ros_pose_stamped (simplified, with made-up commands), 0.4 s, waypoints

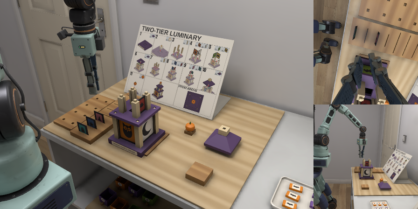R 418 153 998, 0 -1 -100, 86 50 0, 17. Base. Camera -156 -507 1447, 69 50 -53, 57 -82 -3
pose: {position: {x: 0.4179, y: 0.1535, z: 0.9983}, orientation: {x: 0.498, y: 0.867, z: -0.002, w: 0.001}}
gripper: {position: 0.0170}
base: {forward: 0.0000, left: 0.0000, turn_left: 0.000}

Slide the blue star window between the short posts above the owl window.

pose: {position: {x: 0.4079, y: 0.1869, z: 0.9254}, orientation: {x: 0.681, y: 0.732, z: 0.002, w: 0.002}}
base: {forward: -0.0002, left: 0.0000, turn_left: 0.000}
